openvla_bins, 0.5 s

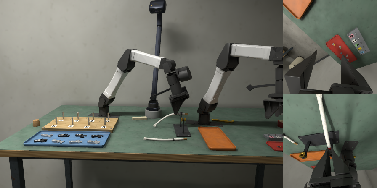R 177 97 1194, 34 94 11, 3 -13 99, 8. L 544 87 948, 3 100 5, 82 -5 57, 75. Camera 406, 0 -98 -19

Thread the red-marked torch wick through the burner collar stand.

130 128 128 127 129 129 0 128 128 128 128 128 128 255
